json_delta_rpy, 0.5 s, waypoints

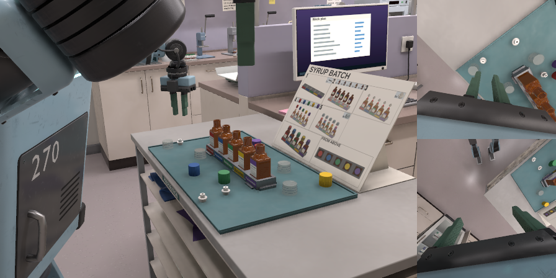R 425 -75 401, 0 0 -100, 0 100 0, 110. L 199 670 131, 1 0 -100, 93 -37 1, 26. Base. Camera 425 -631 457, -10 95 -31, 100 9 -5

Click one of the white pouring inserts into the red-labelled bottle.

{"right": {"position": {"x": 0.4, "y": 0.1, "z": -0.2}}, "left": {"position": {"x": -9.6, "y": 10.5, "z": -51.8}, "rotation": {"roll": 0.2, "pitch": -0.1, "yaw": -3.2}}}
